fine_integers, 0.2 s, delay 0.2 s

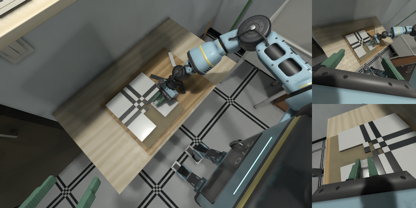R 480 -51 64, 10 76 -65, 99 -13 0, 21. L 389 314 456, 38 -64 -67, -70 -67 25, 110. Base. Camera 294 136 806, 23 -23 -95, -73 -68 -1
48007,-5131,6419,-18302,-16104,-8502,2075,38923,31438,45594,23277,-8477,8499,11000,0,0,0

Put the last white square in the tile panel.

47574,-3155,5990,-17191,-16977,-7966,1281,38892,31431,45641,23268,-8479,8505,11000,-15,-10,-3
